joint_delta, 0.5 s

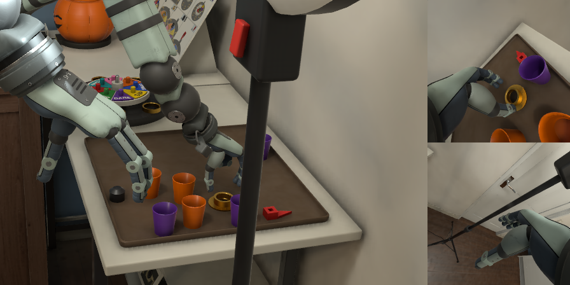R joints 156 -15 -73 107 -73 -24 -2, 426 -367 356, 0 0 -100, 100 0 0, 81, tips 13 -10 103, 18 89 104, 3 90 105, -11 90 102. L joints 131 -10 12 107 30 2 46, 534 189 52, 0 0 -100, -80 -59 0, 48, tips 13 -9 105, 20 -70 106, 6 -70 106, -8 -34 55. Torso joints 703. Base. Camera 583 -973 707, -6 90 -44, 99 9 6

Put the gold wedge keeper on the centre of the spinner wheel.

R500500500501500501499500 L483498496492497510500500t500500500i500500500m500500500r500500500 B500500500
